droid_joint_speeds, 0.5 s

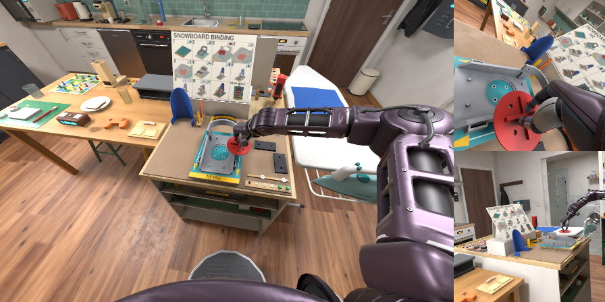R joints 95 36 -110 103 61 -42 45, 539 -37 128, 4 -1 -100, 80 61 3, 3, tips 13 29 105, 13 51 105, 5 38 54, -8 35 48, -18 35 44. Torso joints 719. Base. Head 2 51. Camera 128 0 575, 63 2 -77, 3 -100 0

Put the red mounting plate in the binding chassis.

[-0.16, -0.47, 0.07, -0.46, 0.07, -0.03, 0.00, 1.00, 0.000, 0.000, 0.000, 0.000, 0.000, 0.000, 0.000, 0.000, 0.000, 0.000, 0.000, 0.000, 0.000, 0.000, 0.000, 0.000, 0.000, 0.000, 0.000, 0.00, 0.00]
